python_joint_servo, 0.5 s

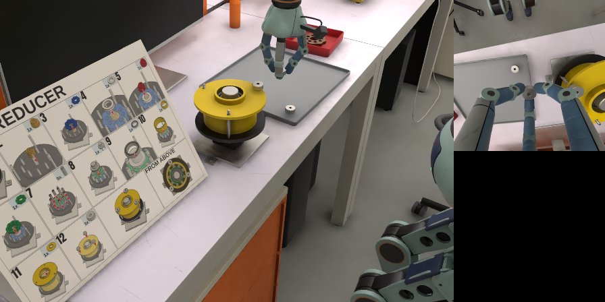R joints -6 20 117 -2 34 -41, 409 42 139, 1 0 -100, 66 75 0, 19, tips 0 -17 146, 15 9 146, -15 9 146. Torso joints 253. Base. Camera -3 918 657, 42 -67 -61, -85 -53 0
arm.servo_j([-0.101, 0.351, 2.042, -0.037, 0.586, -0.724])
arm.gripper.move(0.019)
arm.move_thumb(0.000, -0.017, 0.146)
arm.move_index(0.015, 0.009, 0.146)
arm.move_middle(-0.015, 0.009, 0.146)
torso.move(0.253)
base.move(0.000, 0.000, 0.000)

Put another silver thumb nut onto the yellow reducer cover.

arm.servo_j([-0.282, 0.319, 1.936, -0.066, 0.738, -1.650])
arm.gripper.move(0.004)
arm.move_thumb(0.000, -0.006, 0.141)
arm.move_index(0.002, 0.000, 0.139)
arm.move_middle(-0.003, 0.001, 0.139)
